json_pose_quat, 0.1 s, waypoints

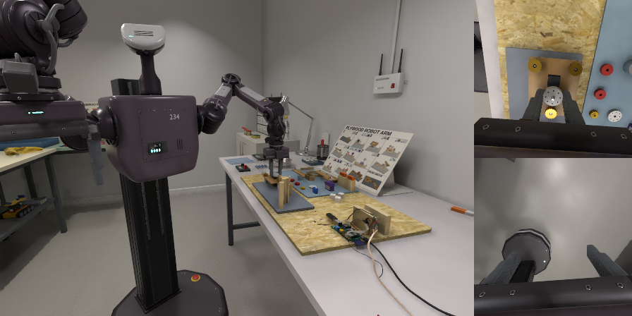R 425 -323 298, 0 0 -100, 0 -100 0, 110. L 200 493 85, 0 0 -100, 50 87 0, 31. Base. Camera 847 -339 410, -72 66 -23, 68 73 -3
{"right": {"position": [0.425, -0.323, 0.298], "rotation": [0.000, -1.000, 0.000, 0.001], "gripper": 0.110}, "left": {"position": [0.200, 0.493, 0.085], "rotation": [0.001, -0.257, -0.966, 0.000], "gripper": 0.031}, "base": [0.000, 0.000, 0.000]}

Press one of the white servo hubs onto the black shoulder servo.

{"right": {"rotation": [0.001, -1.000, 0.000, 0.000]}, "left": {"position": [0.200, 0.493, 0.077], "rotation": [0.000, -0.262, -0.965, -0.001], "gripper": 0.000}}
